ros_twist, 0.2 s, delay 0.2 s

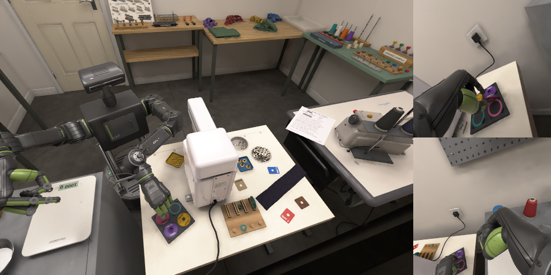R 601 -254 1082, 44 64 -63, 82 -58 -2, 0, tips 21 44 80, 17 48 125, 6 44 74, -10 40 66, -22 39 60. L 670 -52 818, 37 2 -93, -93 -6 -37, 7, tips 15 -31 125, 16 -62 125, 7 -44 72, -10 -40 64, -22 -40 57. Base. Camera 957 -95 1515, -53 43 -73, 60 80 4

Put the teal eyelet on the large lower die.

right_twist: {linear: {x: 0.000, y: 0.000, z: 0.000}, angular: {x: 0.00, y: 0.00, z: 0.00}}
right_gripper: {position: 0.000}
right_thumb: {thumb_x: 0.000, thumb_y: 0.000, thumb_z: 0.000}
right_index: {index_x: 0.000, index_y: 0.000, index_z: 0.000}
right_middle: {middle_x: 0.000, middle_y: 0.000, middle_z: 0.000}
right_ring: {ring_x: 0.000, ring_y: 0.000, ring_z: 0.000}
right_little: {little_x: 0.000, little_y: 0.000, little_z: 0.000}
left_twist: {linear: {x: -0.024, y: -0.003, z: -0.005}, angular: {x: 0.00, y: 0.00, z: 0.00}}
left_gripper: {position: 0.006}
left_thumb: {thumb_x: 0.000, thumb_y: -0.006, thumb_z: 0.000}
left_index: {index_x: 0.000, index_y: 0.000, index_z: 0.000}
left_middle: {middle_x: 0.000, middle_y: 0.000, middle_z: 0.005}
left_ring: {ring_x: 0.000, ring_y: 0.000, ring_z: 0.000}
left_little: {little_x: 0.000, little_y: 0.000, little_z: 0.000}
cmd_vel: {linear: {x: 0.000, y: 0.000}, angular: {z: 0.00}}
